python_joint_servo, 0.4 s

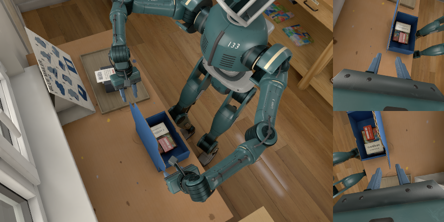R joints 101 39 -95 93 105 -77 -22, 505 -125 232, 6 26 -96, 97 -25 0, 39. L joints 85 30 -73 40 112 -98 -92, 597 227 218, -14 -57 -81, -97 25 -1, 40. Torso joints 401. Base. Camera 880 406 1156, -40 -35 -85, -72 69 6
right.servo_j([1.765, 0.682, -1.664, 1.624, 1.827, -1.343, -0.388])
right.gripper.move(0.039)
left.servo_j([1.491, 0.526, -1.278, 0.692, 1.961, -1.715, -1.601])
left.gripper.move(0.040)
torso.move(0.401)
base.move(0.000, 0.000, 0.000)

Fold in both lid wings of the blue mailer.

right.servo_j([1.693, 0.656, -1.685, 1.615, 1.770, -1.279, -0.377])
right.gripper.move(0.013)
left.servo_j([1.391, 0.516, -1.268, 0.801, 1.935, -1.600, -1.548])
left.gripper.move(0.014)
